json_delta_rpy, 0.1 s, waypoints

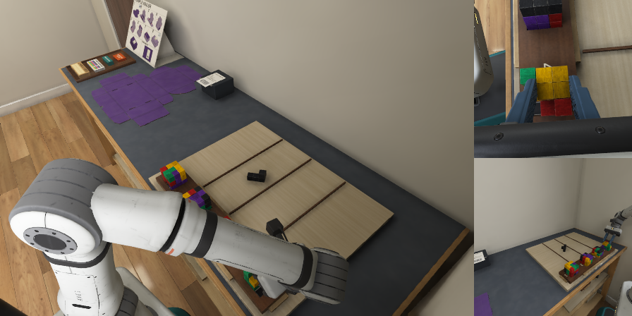R 344 -220 95, 14 59 -80, 97 -24 -1, 37. Camera 89 -397 725, 54 49 -69, 62 -78 -6

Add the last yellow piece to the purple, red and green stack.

{"arm": {"position": {"x": 0.0, "y": -0.2, "z": 0.0}, "rotation": {"roll": 0.0, "pitch": -0.2, "yaw": 0.0}, "grip": 0.43}}
